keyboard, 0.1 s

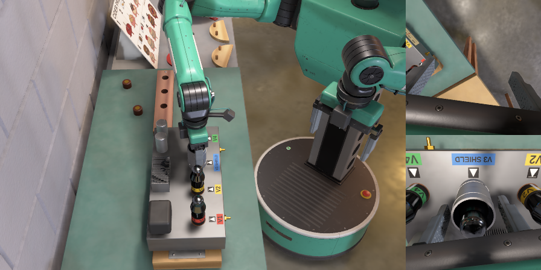R -24 932 805, 0 100 0, 21 0 -98, 70. L 284 673 610, 0 100 0, 75 0 -67, 110. Base. Camera 1094, 0 73 68, 100 1 0

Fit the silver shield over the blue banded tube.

R> r1 z3
